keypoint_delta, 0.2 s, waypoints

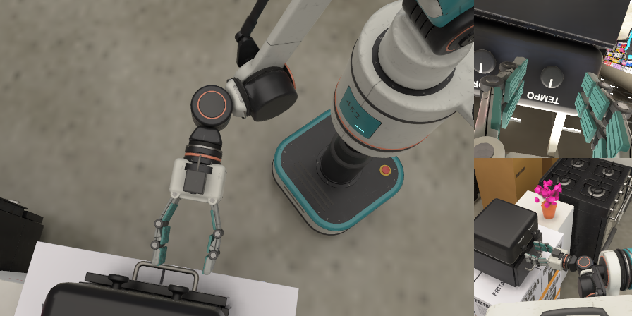R -96 726 59, -17 18 -97, 99 1 -17, 70. Camera 1968, -1 95 30, 100 1 0

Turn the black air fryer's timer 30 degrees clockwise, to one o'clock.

R500501498513499498486499503
